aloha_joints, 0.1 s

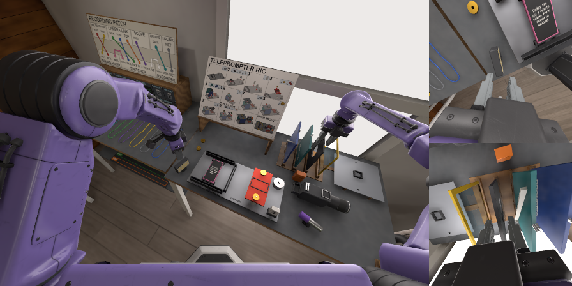R joints 104 56 56 62 -46 -90 -127, 574 -494 978, -1 1 -100, 43 90 0, 29. L joints 134 -12 5 96 19 -45 -47, 519 158 957, -1 1 -100, -91 -43 0, 29. Torso joints 820. Base. Head 0 52. Camera 126 0 1529, 62 0 -78, 0 -100 0
[2.344, -0.211, 0.082, 1.668, 0.335, -0.778, -0.825, 0.31, 1.822, 0.985, 0.985, 1.089, -0.798, -1.568, -2.215, 0.30, 0.820, 0.000, 0.000, 0.000, 0.000, 0.899]

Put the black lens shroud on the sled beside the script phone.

[2.344, -0.211, 0.082, 1.670, 0.335, -0.777, -0.826, 0.31, 1.775, 0.975, 0.978, 1.076, -0.816, -1.500, -2.246, 0.30, 0.820, 0.000, 0.000, 0.000, 0.000, 0.899]
